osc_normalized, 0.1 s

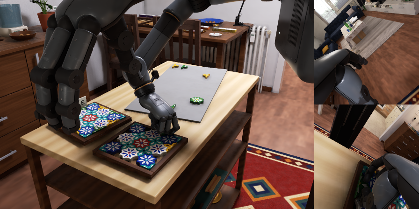R 431 -49 808, 0 -2 -100, -83 55 -1, 3, tips 17 31 108, 25 58 109, 6 45 63, -14 42 56. L 429 443 1162, 0 1 -100, -49 -87 0, 96, tips 17 13 122, 29 -106 123, 6 -107 125, -18 -107 121. Base. Camera 315 716 1285, 16 -89 -44, -99 -17 -1

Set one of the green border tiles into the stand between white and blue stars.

[0.003, 0.005, 0.000, 0.000, 0.000, 0.000, 1.00, 0.000, 0.000, 0.000, 0.000, 0.000, 0.000, 0.000, 0.000, 0.000, 0.000, 0.000, 0.000, 0.000, 0.000, 0.000, 0.000, 0.000, 0.000, -1.00, 0.000, 0.000, 0.000, 0.000, 0.000, 0.000, 0.000, 0.000, 0.000, 0.000, 0.000, 0.000, 0.000, 0.000, 0.000]
